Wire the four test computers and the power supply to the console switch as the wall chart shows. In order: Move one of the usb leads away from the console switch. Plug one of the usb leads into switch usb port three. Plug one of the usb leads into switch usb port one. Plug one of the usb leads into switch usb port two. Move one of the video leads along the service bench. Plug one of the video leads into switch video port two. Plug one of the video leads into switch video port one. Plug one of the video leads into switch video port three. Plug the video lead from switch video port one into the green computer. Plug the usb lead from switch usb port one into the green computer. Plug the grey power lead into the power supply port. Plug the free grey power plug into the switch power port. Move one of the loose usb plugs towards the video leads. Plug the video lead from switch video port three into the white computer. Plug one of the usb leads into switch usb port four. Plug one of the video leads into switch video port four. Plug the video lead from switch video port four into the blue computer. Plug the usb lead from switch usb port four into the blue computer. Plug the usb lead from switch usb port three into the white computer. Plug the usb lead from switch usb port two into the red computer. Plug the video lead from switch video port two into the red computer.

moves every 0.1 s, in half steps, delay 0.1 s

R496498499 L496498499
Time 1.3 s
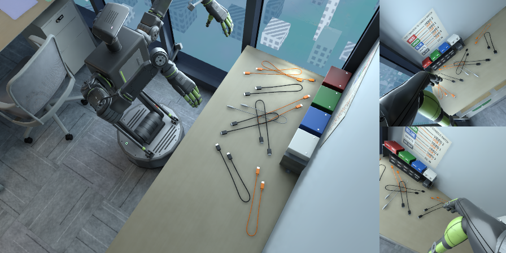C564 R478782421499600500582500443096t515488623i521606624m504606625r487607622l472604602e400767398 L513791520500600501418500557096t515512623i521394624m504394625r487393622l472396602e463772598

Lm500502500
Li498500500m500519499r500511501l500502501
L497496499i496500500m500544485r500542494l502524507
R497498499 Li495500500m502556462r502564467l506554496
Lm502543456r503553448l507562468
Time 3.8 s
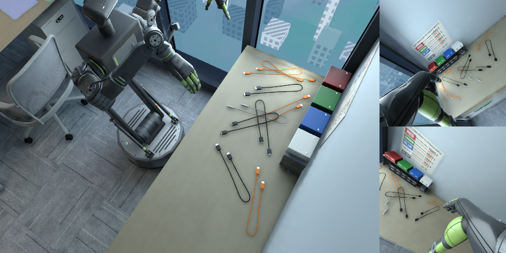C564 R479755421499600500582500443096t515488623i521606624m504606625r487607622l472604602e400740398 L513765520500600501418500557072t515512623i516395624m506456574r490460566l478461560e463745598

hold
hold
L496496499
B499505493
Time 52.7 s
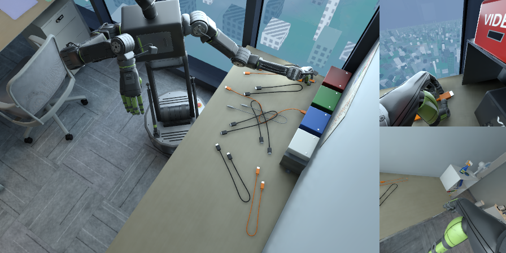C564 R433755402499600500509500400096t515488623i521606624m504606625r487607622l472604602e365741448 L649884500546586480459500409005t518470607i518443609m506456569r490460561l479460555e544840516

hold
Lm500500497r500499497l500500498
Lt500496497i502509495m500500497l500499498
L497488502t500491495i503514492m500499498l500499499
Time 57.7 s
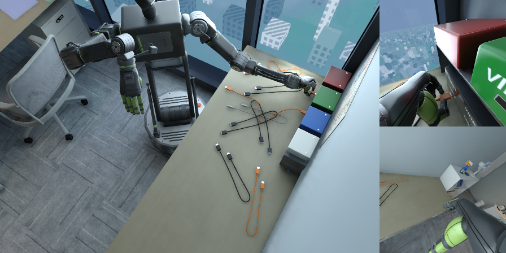C564 R433755402499600500510500400096t515488623i521606624m504606625r487607622l472604602e366741448 L644878477542587473444502417005t516468608i518443610m506455563r490457556l478458551e542840508

L507496489497490499500
L511496487497490499500
L511494487500492500500
L512494486t505480487
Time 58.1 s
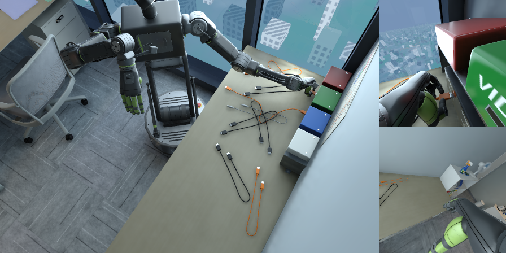C564 R433755403499600500510500400096t515488623i521606624m504606625r487607622l472604602e366741448 L645878476543587476450501413004t514467607i519441610m506455563r490457556l478458551e544837504

L513496487
L512496488499500498500
Lt508479486i506528478
hold
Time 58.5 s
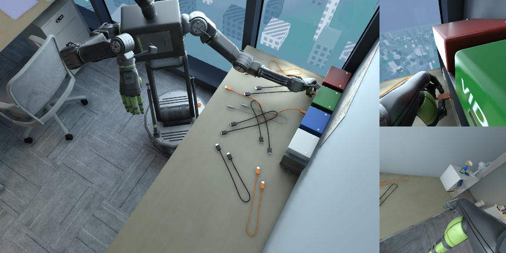C564 R433755402499600500510500400096t515488623i521606624m504606625r487607622l472604602e366741448 L646878475544587478453501412003t512466606i519441610m506455563r490457556l478458551e546834501

hold
hold
hold
hold
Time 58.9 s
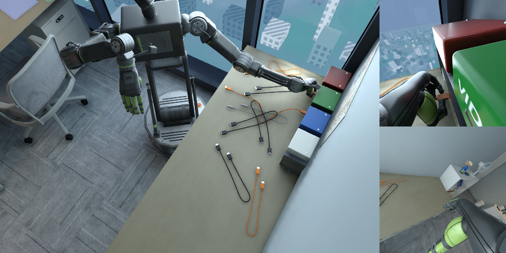C564 R433755402499600500509500400096t515488623i521606624m504606625r487607622l472604602e366741448 L647878475544587478453501412003t513466606i518441610m506455563r490457556l478458551e546834501

L504496495t505483490i505523485
L501496497t502494497i502509496
L499498498t500501500i500499500
Lt500503500i500497500
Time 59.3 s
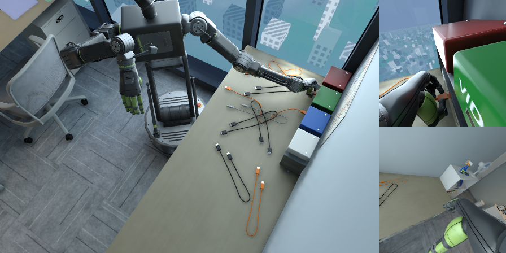C564 R433755402499600500509500400096t515488623i521606624m504606625r487607622l472604602e366741448 L647878475544587478453501412003t514466607i518441611m506455563r490457556l478458551e546834502

Lt500506500i499495500
L498496501t500512500i498487498m500501505r500501502l500500503
L493488504t502508500i498489497m500500506r500502506l500501503
L488482507t503503500i499494498m500500506r500501504l501502506
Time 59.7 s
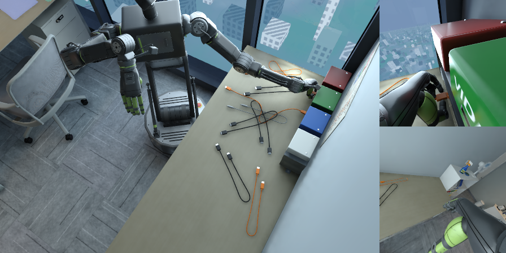C564 R434755402499600500509500400096t515488623i521606624m504606625r487607622l472604602e365741448 L647878474544587477452501412013t513473607i517435610m506455564r490458557l478458551e546835502

L479470512i500501499m500500506r500501503l500501504
L474462518t502499500m500501505r500500502l500500503
L468456524501506502500m500501504l500500502
L463458524501514506500r500500502
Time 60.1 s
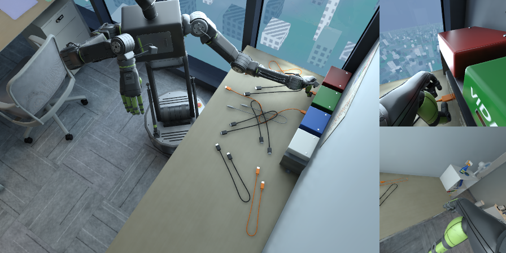C564 R433755402499600500509500400096t515488623i521606624m504606625r487607622l472604602e365741448 L643872476544587477452501412018t516476607i517430608m506456572r490459562l478460557e543839505

L461462525506532510500r500500502
L460466523511548514500r500500502l501500501e490520566
L463468524514558515500r500500502
L465470523514562515500
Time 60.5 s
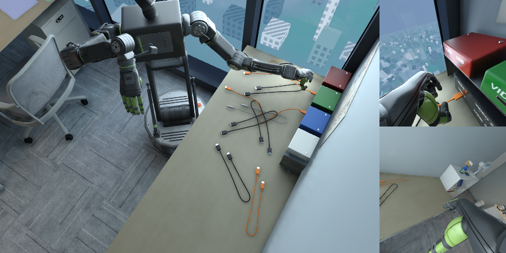C564 R434755402499600500509500400096t515488623i521606624m504606625r487607622l472604602e365741448 L635865481533590473434501425018t517476607i517430608m506456574r490459564l478460558e539845516

L466472520517564513500l500501501
L468474517519562512500r500501501
L468476517520562509500
L468478517520564507500e510482559
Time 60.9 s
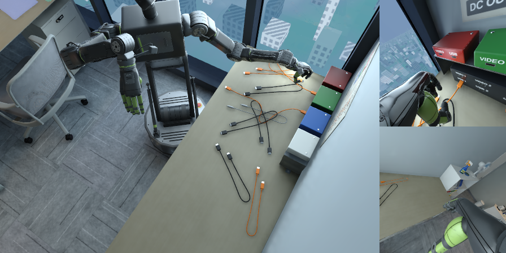C564 R434755402499600500510500400096t515488623i521606624m504606625r487607622l472604602e365741448 L627860486511596475407501463018t517476606i517430608m506456574r490460565l478461560e539845530

L466478518521564504500e506480561
L464480521517564501500e501482557
L459484522513564499500
L453488523511566498500
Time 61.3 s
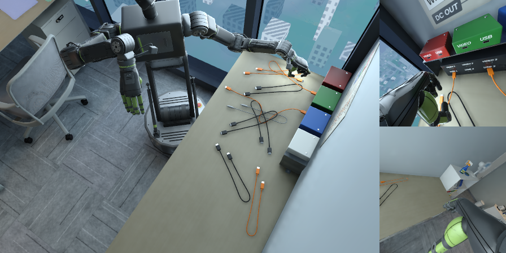C564 R434755402499600500509500400096t515488623i521606624m504606625r487607622l472604602e365741448 L619857490500599488401501510018t517476606i517430608m506456574r490460566l478461560e540841542

L448492526508566498500
L445494528504566500500
L439500531499564503500
L434504534494564506500
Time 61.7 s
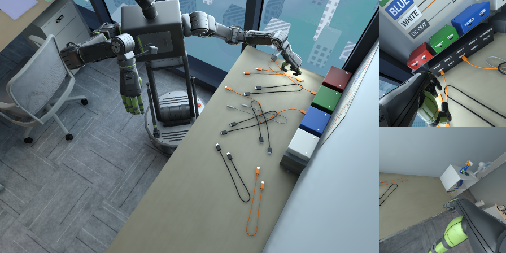C564 R433755402499600500509500400096t515488623i521606624m504606625r487607622l472604602e365741448 L608855495498600496417501556018t517476606i517430608m506456574r490460566l478461560e536839554

L428512536490560511500
L423518539489558516500
L413526542488558523500
L407534546488558530500
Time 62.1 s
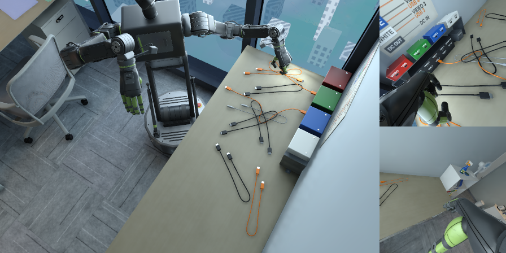C564 R434755402499600500509500400096t515488623i521606624m504606625r487607622l472604602e365741447 L593858502489599493451501587018t517476606i517430608m506456574r490460566l478461560e529839563

L403542548489556537500
L404550546493554539500e492482530
L411560541498550536500e497478530
L426564537501542530500e505474525
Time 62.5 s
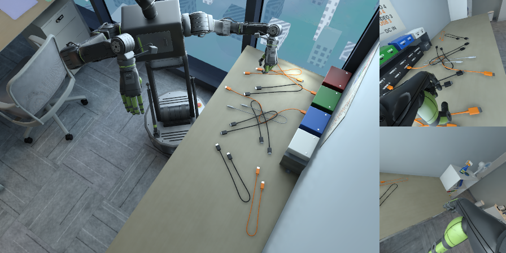C564 R434755402499600500509500400096t515488623i521606624m504606625r487607622l472604602e366741448 L572867512464593496492501600018t517476606i517430608m506456574r490460566l478461560e525838570

L453554523502526520500e507484512
L478538511501512509500e503496501
L492520502
L497508502
